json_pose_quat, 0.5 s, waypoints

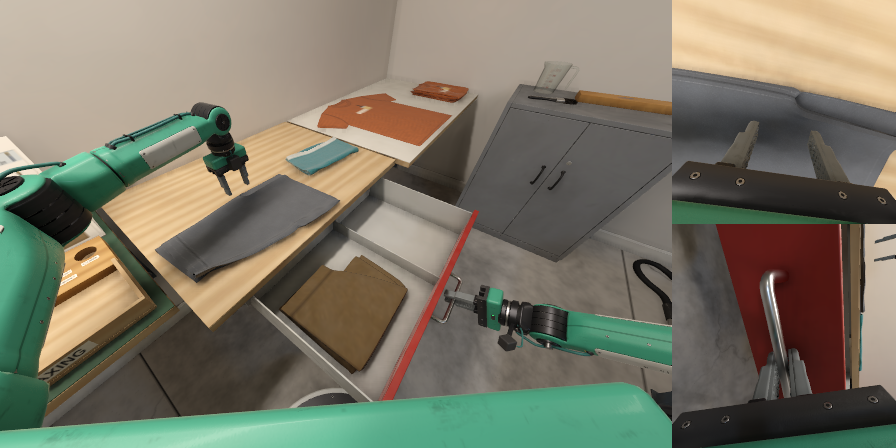R 415 -345 60, 58 70 -42, 27 32 91, 12. L 749 278 228, 0 0 -100, 79 -62 0, 60. Base. Camera 138 -2 660, 70 -5 -72, -6 -100 0
{"right": {"position": [0.415, -0.345, 0.060], "rotation": [0.182, 0.287, 0.791, 0.508], "gripper": 0.012}, "left": {"position": [0.749, 0.278, 0.228], "rotation": [0.002, 0.900, 0.436, 0.002], "gripper": 0.060}, "base": [0.000, 0.000, 0.000]}

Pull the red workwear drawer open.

{"right": {"position": [0.417, -0.348, 0.060], "rotation": [0.186, 0.289, 0.793, 0.502], "gripper": 0.044}, "left": {"position": [0.748, 0.276, 0.230], "rotation": [0.000, 0.898, 0.440, 0.002]}, "base": [-0.001, -0.001, -0.004]}
